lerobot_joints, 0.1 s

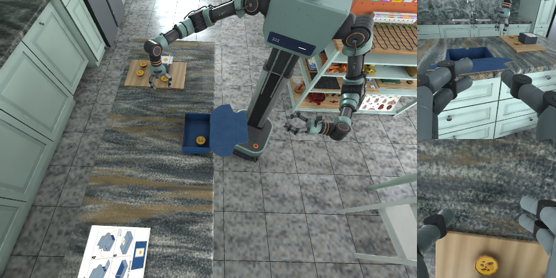R joints 8 60 72 67 -83 39, 455 -604 1018, 14 10 -98, 57 -82 0, 76, tips 0 -47 145, 12 46 146, -12 46 146. L joints -6 32 104 114 -73 7, 429 152 1129, 18 -98 -10, -98 -17 -2, 32, tips 0 25 145, 12 -24 146, -12 -24 147. Torso joints 871. Base. Camera 1066 -7 1910, -42 -17 -89, -45 89 3
{"right_j1.pos": 8.5, "right_j2.pos": 60.5, "right_j3.pos": 71.9, "right_j4.pos": 67.4, "right_j5.pos": -82.8, "right_j6.pos": 38.6, "right_grip.pos": 60, "right_thumb_x.pos": 0.0, "right_thumb_y.pos": -46.9, "right_thumb_z.pos": 145.5, "right_index_x.pos": 11.5, "right_index_y.pos": 46.0, "right_index_z.pos": 146.5, "right_middle_x.pos": -11.5, "right_middle_y.pos": 46.1, "right_middle_z.pos": 146.5, "left_j1.pos": -6.4, "left_j2.pos": 32.1, "left_j3.pos": 104.4, "left_j4.pos": 114.1, "left_j5.pos": -73.0, "left_j6.pos": 6.7, "left_grip.pos": 25, "left_thumb_x.pos": 0.0, "left_thumb_y.pos": 25.4, "left_thumb_z.pos": 145.2, "left_index_x.pos": 11.5, "left_index_y.pos": -23.5, "left_index_z.pos": 146.2, "left_middle_x.pos": -11.5, "left_middle_y.pos": -24.0, "left_middle_z.pos": 146.8, "t1.pos": 871.1, "forward.pos": 0.0, "left.pos": 0.0, "turn_left.pos": 0.0}

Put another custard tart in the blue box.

{"right_j1.pos": 8.1, "right_j2.pos": 60.8, "right_j3.pos": 72.0, "right_j4.pos": 67.8, "right_j5.pos": -82.5, "right_j6.pos": 38.7, "right_grip.pos": 60, "right_thumb_x.pos": 0.0, "right_thumb_y.pos": -47.1, "right_thumb_z.pos": 145.5, "right_index_x.pos": 11.5, "right_index_y.pos": 46.4, "right_index_z.pos": 146.4, "right_middle_x.pos": -11.5, "right_middle_y.pos": 46.5, "right_middle_z.pos": 146.4, "left_j1.pos": -6.6, "left_j2.pos": 32.2, "left_j3.pos": 104.8, "left_j4.pos": 114.1, "left_j5.pos": -72.8, "left_j6.pos": 6.8, "left_grip.pos": 25, "left_thumb_x.pos": 0.0, "left_thumb_y.pos": 25.5, "left_thumb_z.pos": 145.2, "left_index_x.pos": 11.5, "left_index_y.pos": -23.9, "left_index_z.pos": 146.3, "left_middle_x.pos": -11.5, "left_middle_y.pos": -23.5, "left_middle_z.pos": 146.0, "t1.pos": 871.0, "forward.pos": -2.8, "left.pos": -1.3, "turn_left.pos": -0.6}
